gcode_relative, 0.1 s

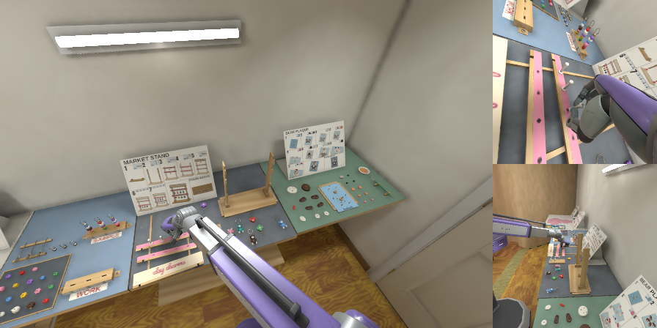R 493 521 30, 0 0 -100, 35 94 0, 0, tips 18 38 104, 19 54 103, 7 33 75, -8 30 68, -17 31 61. Base. Camera 63 175 877, 74 2 -67, 2 -100 0

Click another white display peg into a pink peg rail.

G91 G1 X-0.2 Y0.8 Z-2.2 A-1.1 B0.7 C0.0 S0.0
